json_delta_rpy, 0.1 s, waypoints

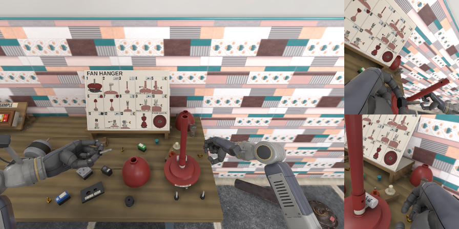R 540 -141 861, 2 50 -86, 94 28 19, 7, tips 17 31 107, 18 63 108, 7 43 74, -10 40 66, -21 39 60. L 418 202 1019, -2 -99 -14, -98 -1 18, 5, tips 18 -32 107, 19 -60 108, 6 -45 63, -10 -42 56, -22 -41 51. Base. Head 0 36. Camera 122 0 1378, 81 0 -59, 0 -100 0

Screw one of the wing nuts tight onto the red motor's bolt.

{"right": {"position": {"x": -2.0, "y": 0.0, "z": 1.1}, "rotation": {"roll": 0.8, "pitch": 0.0, "yaw": -0.4}, "thumb": {"thumb_x": 0.0, "thumb_y": 0.1, "thumb_z": 0.0}, "index": {"index_x": 0.2, "index_y": 0.3, "index_z": -0.1}, "middle": {"middle_x": 0.0, "middle_y": 0.1, "middle_z": 0.2}, "ring": {"ring_x": -0.1, "ring_y": -0.1, "ring_z": -0.4}, "little": {"little_x": 0.3, "little_y": 0.0, "little_z": 0.0}}, "left": {"position": {"x": -2.3, "y": -0.1, "z": 1.1}, "rotation": {"roll": 0.0, "pitch": -0.2, "yaw": -0.1}, "grip": 0.00, "thumb": {"thumb_x": 1.9, "thumb_y": -16.7, "thumb_z": -8.7}, "index": {"index_x": 2.5, "index_y": 16.9, "index_z": -9.7}, "middle": {"middle_x": 0.0, "middle_y": 0.0, "middle_z": -0.1}, "ring": {"ring_x": -0.1, "ring_y": -0.3, "ring_z": -0.1}, "little": {"little_x": 0.4, "little_y": 0.0, "little_z": -0.1}}, "base": {"forward": 0.4, "left": 0.1, "turn_left": 0.0}, "head": {"pan": 0.3, "tilt": 0.7}}
